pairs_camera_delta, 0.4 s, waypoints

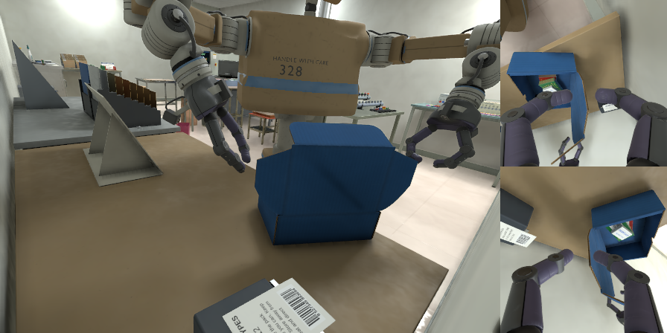R -15 -13 444, 48 84 25, 21 -39 90, 25, tips 0 -22 146, 0 20 146. L 378 -3 536, -50 87 3, 37 24 -90, 26, tips 0 22 130, 0 -21 131. Base. Camera 352, 8 -92 -38

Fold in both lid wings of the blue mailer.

R: position x=+23 y=+17 z=+9 rotation rx=+0.4 ry=+0.2 rz=+0.3 thumb thumb_x=+0 thumb_y=+0 thumb_z=+1 index index_x=+0 index_y=+0 index_z=+0 | L: position x=-32 y=+22 z=-11 rotation rx=+10.3 ry=-13.9 rz=+2.3 grip=+1 thumb thumb_x=+0 thumb_y=+1 thumb_z=+0 index index_x=+0 index_y=+0 index_z=+0 | base forward=+0 left=+0 turn_left=+0.0
